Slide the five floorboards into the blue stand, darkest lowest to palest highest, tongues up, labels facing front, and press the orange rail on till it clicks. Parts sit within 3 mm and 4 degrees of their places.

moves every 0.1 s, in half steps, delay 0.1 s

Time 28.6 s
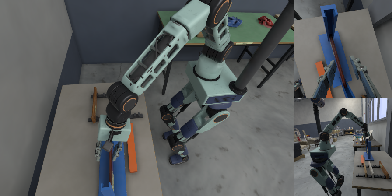C550 R474650307473593474405470490044e550540375

R493394539481502526500
R489422574499502511500
R482454602509504504500
R484484618513504502500
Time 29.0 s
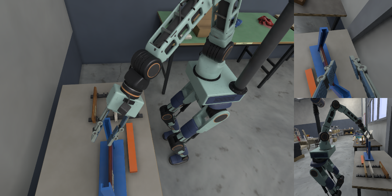C550 R473627315454579460414449498044e563525391

R482498626515504501500
R480504626515504501500
R477522622514504502500
R475540617514506504500
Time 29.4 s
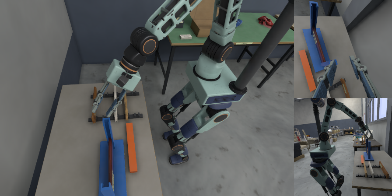C550 R469625342452582469415448495044e567521401

R472562606512506503500
R471578593512504503500
R469588587513504502500
R469592585510504502500
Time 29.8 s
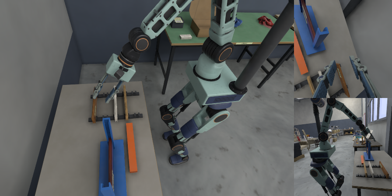C550 R463637365448583478416446493044e561522405

R470594581509502504500
R470592581509502504500
R470594581510504502500
R470588577510504502500e429550504
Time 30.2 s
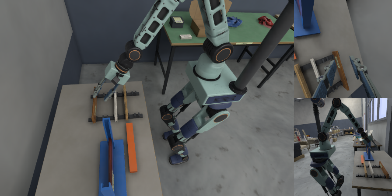C550 R456658383446583485417444491044e545530409

R476574564507504503500
R483556550505502503500
R492528527
R497508507502500501500
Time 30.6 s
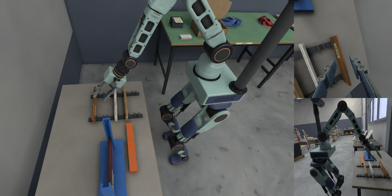C550 R451674397444582490418444490044e532540411

hold
hold
R481506507503502488500
R464514511503500475500
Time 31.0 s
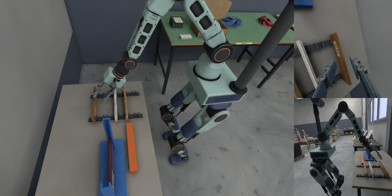C550 R450675398444582491418443489044e531540411

R456520512505500461500
R459520516506500450500
R464522511507500448500
R472528513506500450500
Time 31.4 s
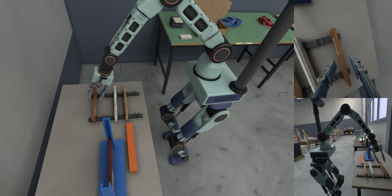C550 R441679401469595495406468487044e523549413

R480548508505500461500
R491570505504500473500
R497570501502500487500
R499556502501500498460
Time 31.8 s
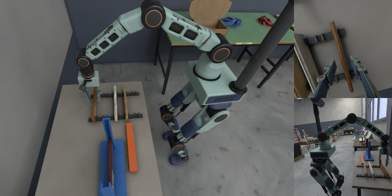C550 R437690403499600499401499487044e510570412

R499532502501500503460
R500512500499500502460
R498500499499500502466
hold
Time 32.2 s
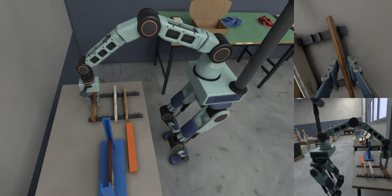C550 R437698403501600499401501487021e508577412

hold
hold
hold
R500468500
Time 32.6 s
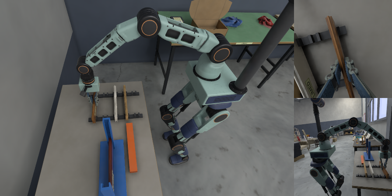C550 R437698403500600499401500487013e508577412

R501434498
R504404491501500503500
R510392483499500506500e539418501
R514392471496500522500e562392501
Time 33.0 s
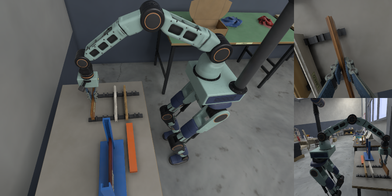C550 R437686402499600499401499487013e511568412

R521408461495500539500e583380493
R527418448492500549500
R531424439489500550500
R534428434485498546500
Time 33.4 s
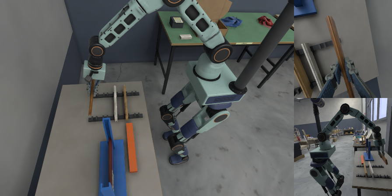C550 R441664394472596495405471487013e529543410

R540426426483498541500
R544424421484498524500
R544424417488498507500
R541430413490496498500
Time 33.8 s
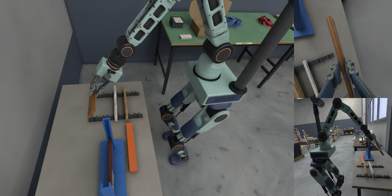C550 R450648378445582484418444492013e548528407

R542434412490496493500
R543434405490496493500
R544438403489496495500
R542446403489496495500
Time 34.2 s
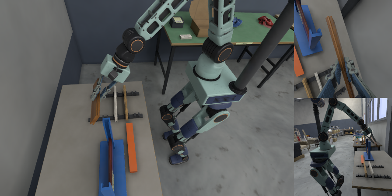C550 R460633359449582477416446494013e560523404

R539450404488496497500
R533460416491496496500
R523470438493496497500
R511486468495498497500
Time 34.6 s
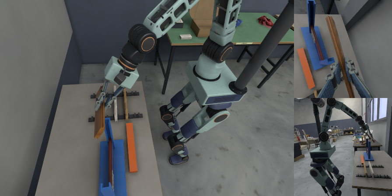C550 R469622339452582470415448496013e567521401

R504496491
hold
hold
R501502479504500495500
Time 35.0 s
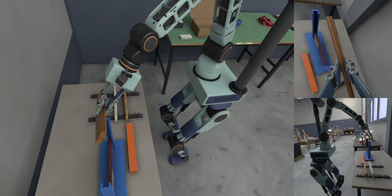C550 R470620334453582467414449496013e567521401

R506504454510500487500
R508504442520500476500
R507504444527500466500e442544437
R509504444529502463500
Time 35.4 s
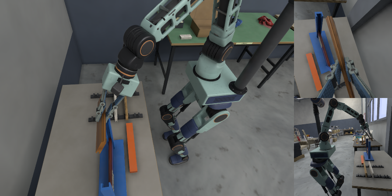C550 R472621327462589475409459492013e563524393

R508506446528502465500
R510504447524500467500
R509504453520500472500
R507510461515500478500
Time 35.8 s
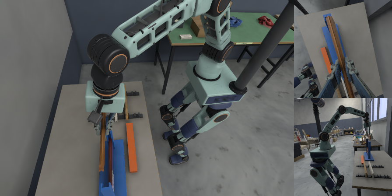C550 R474622315488599496402487487013e547541376

R507522472511500485500
R501532483505500494500
R499528493
R499520497
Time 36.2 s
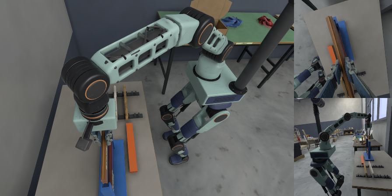C550 R475627309500600505401500487013e539557366

R501514498
R500510496
R502504492
R502502492
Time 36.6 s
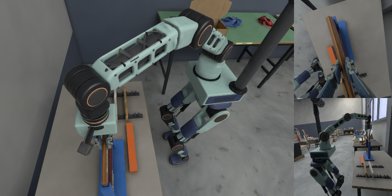C550 R475631308499600505401500487013e539558366

R500504496498500499500
R500506500496500498500
R500510500494500499500
R499512502494500499500
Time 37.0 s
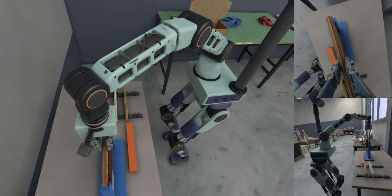C550 R475632307500600503401501487013e538558366

R501522503496500500500
R501538503497500501500
R501564503
R499586502
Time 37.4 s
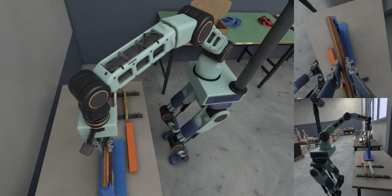C550 R475637307500600500401500486013e539556367

R500602500
R500602500
R499590502
R499574502
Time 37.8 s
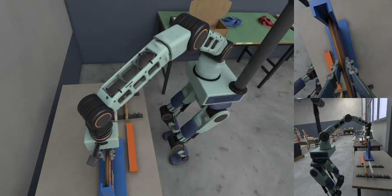C550 R475658308500600500401500486013e536561365

R500544500
R500522500
hold
hold
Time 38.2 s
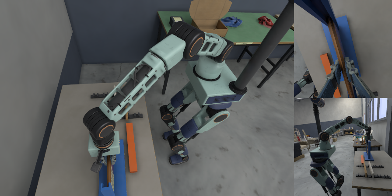C550 R475669308500600499401500487013e535566363

R500504500501500498517
hold
R500504500500500500500
hold
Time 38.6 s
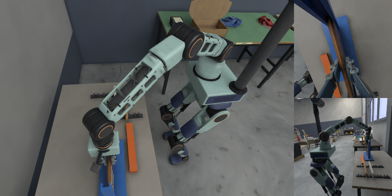C550 R475670308501600500401501487021e534567363

hold
hold
hold
hold
R500470500500500500514
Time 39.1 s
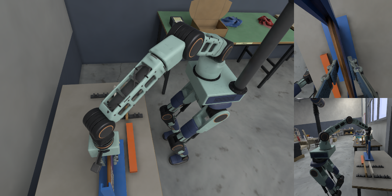C550 R475670308500600499401500487030e534566363

R500436500499500502500
R501408498490500511500
R499394497481500522500
R498386499469500532500
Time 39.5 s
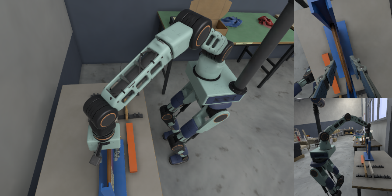C550 R475655307495600494401494487044e538558366

R497390501461500541500e578378583
R499398517461500545500e581392590
R502410538467502542500
R506438571479502530500
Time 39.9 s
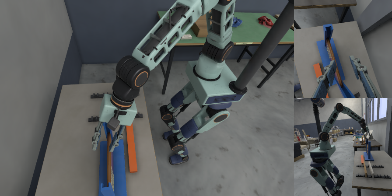C550 R474631310465588467408460493044e554532383

R506470600495502515500
R505490615506502507500
R506502618513504502500
R505518615513504500500
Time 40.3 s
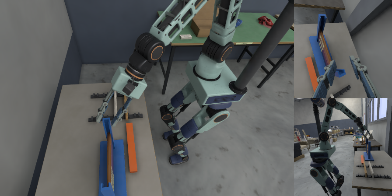C550 R476625332453581465414449496044e567521399

R505536611513504500500
R502554607513504500500
R501566600513502500500
R500574593512504499500
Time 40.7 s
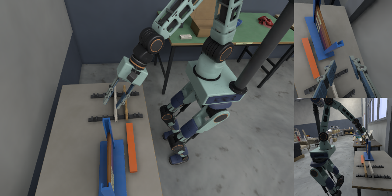C550 R476633356452584473414449494044e570519406

R500578593512504499500
R501576591511504501500
R499580595513504502500
R500578593513502502500
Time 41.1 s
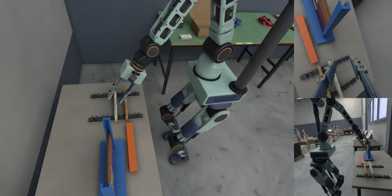C550 R476650376451585481414449492044e563521408

R501576591511502501500
R502578594511504501500
R502576589512504499500e440536496
R500560569511504501500e451532492
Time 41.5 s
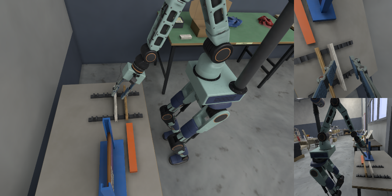C550 R476668396450586489414449490044e549527411

R500544551508502502500e462526495
R501522529504502500500
hold
hold
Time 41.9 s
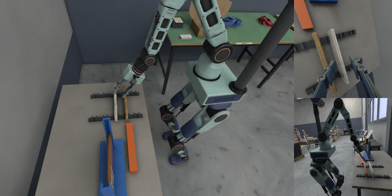C550 R476676406450586494414450489044e541532411

R500500500
R502502501501500498500
R513514506501500483500
R524526514504500464500
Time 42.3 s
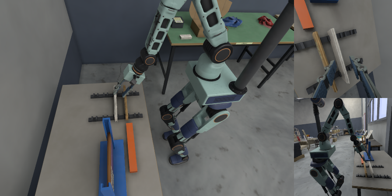C550 R477676406452587494413452488044e541532410

R526536519506500445500
R524544514506500436500
R516558508505500447500
R508570502502500468500
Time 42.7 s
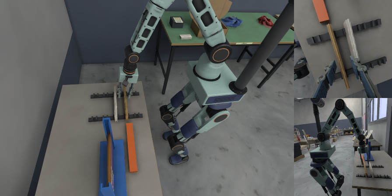C550 R482685409490599498401489487044e534537418

R504564500501500485500
R502550501500500496460
R500528500499500502460
R500508500501500503460
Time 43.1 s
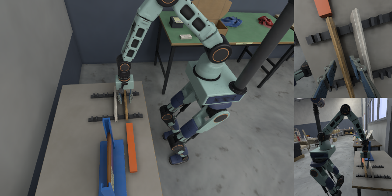C550 R483697409501600499401501487041e523549419

R500498500502500501464
R500498500
hold
hold
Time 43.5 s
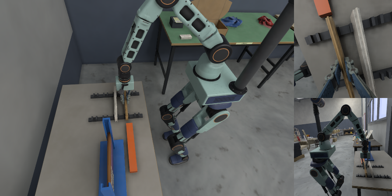C550 R483698409500600500401500487013e522550418

R500500500
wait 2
R500470500
R501436498
R502408492499500502500
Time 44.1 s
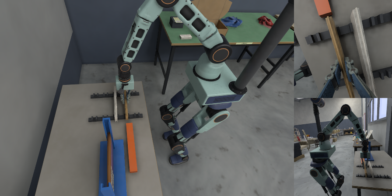C550 R483695409500600500401500487013e524548418

R501392485499500506500e572430508
R499388469497500521500
R500390453493500539500
R503400437488498548500
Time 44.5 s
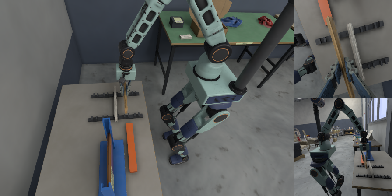C550 R483673406492600499401492487013e540533418

R502404426486498549500
R501410423484500539500
R501410419484500528500
R500416416486498515500
